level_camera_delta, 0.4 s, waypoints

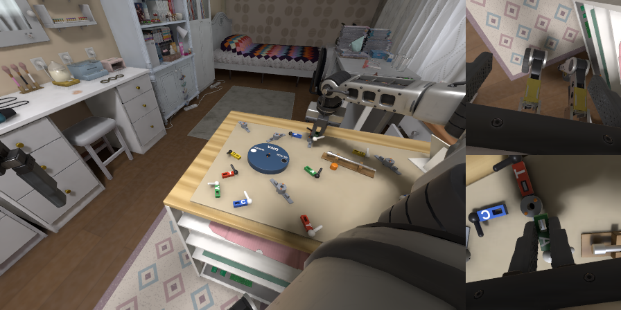R 325 373 553, 15 96 25, 87 0 -49, 14. L -308 214 114, 0 100 0, 82 0 57, 110. Base. Head -34 41. Camera 442, 0 66 75, 100 0 0

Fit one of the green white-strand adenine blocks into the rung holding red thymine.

R486500498500490500496 L500500500 B500500500 E501500
